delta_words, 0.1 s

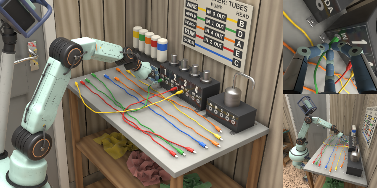R 80 918 1836, 60 68 42, 78 -36 -52, 8, tips 0 -11 147, 11 6 147, -10 6 147. Base. Camera 975, 1 48 88, 100 -1 0

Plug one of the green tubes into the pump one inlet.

R right 0 close 8t500505500i495497500m505496499 B500500500
